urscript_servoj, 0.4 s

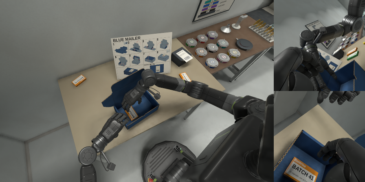R joints 54 13 -48 87 66 -80 -31, 476 37 109, 1 0 -100, 11 99 0, 69, tips 15 5 125, 21 89 125, 4 89 126, -13 89 122, -27 91 109. L joints 24 58 -26 110 131 -51 -77, 406 156 190, 20 -65 -73, -7 74 -67, 36, tips 15 -21 124, 21 -72 125, 4 -72 125, -13 -73 121, -28 -75 109. Torso joints 278. Base. Camera 203 257 885, 38 -34 -86, -65 -76 1
servoj([0.9371, 0.2226, -0.8366, 1.5138, 1.1470, -1.4023, -0.5455]) # right
rq_move(71) # right
set_thumb([0.015, 0.005, 0.125]) # right
set_index([0.021, 0.089, 0.125]) # right
set_middle([0.004, 0.089, 0.126]) # right
set_ring([-0.013, 0.089, 0.122]) # right
set_little([-0.027, 0.091, 0.109]) # right
servoj([0.4121, 1.0182, -0.4542, 1.9115, 2.2881, -0.8896, -1.3472]) # left
rq_move(159) # left
set_thumb([0.015, -0.021, 0.124]) # left
set_index([0.021, -0.072, 0.125]) # left
set_middle([0.004, -0.072, 0.125]) # left
set_ring([-0.013, -0.073, 0.121]) # left
set_little([-0.028, -0.075, 0.109]) # left
set_torso([0.278])
set_base([0.000, 0.000, 0.0000])

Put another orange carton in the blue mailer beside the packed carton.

servoj([0.8656, 0.4502, -0.7294, 1.7097, 1.2608, -1.4705, -0.5641]) # right
rq_move(69) # right
set_thumb([0.015, 0.004, 0.125]) # right
set_little([-0.027, 0.090, 0.108]) # right
set_index([0.021, -0.073, 0.125]) # left
set_base([0.000, 0.000, -0.0003])
